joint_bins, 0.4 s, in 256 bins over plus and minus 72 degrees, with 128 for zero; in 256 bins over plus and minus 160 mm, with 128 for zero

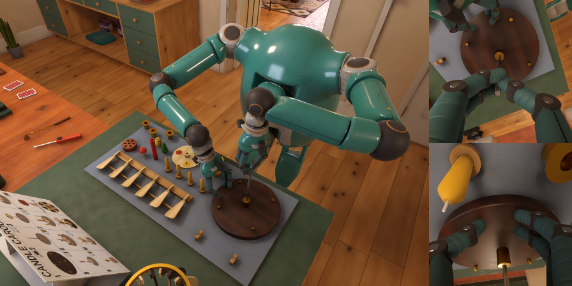R joints 75 40 -65 97 85 -72 -112, 439 -3 49, -8 36 -93, -100 0 9, 35, tips 0 -27 146, 12 25 147, -12 25 147. L joints 97 50 -63 106 -84 98 -134, 432 90 217, 0 0 -100, -86 51 0, 0, tips 0 5 144, 12 -1 144, -12 -10 147. Torso joints 467. Base. Camera 946 321 850, -59 -41 -69, -58 81 0

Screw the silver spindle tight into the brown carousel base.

128 128 128 128 128 128 128 74 128 128 128 128 128 128 128 128 128 126 128 130 129 127 130 77 0 128 143 136 128 120 132 128 113 134 128 128 128 128
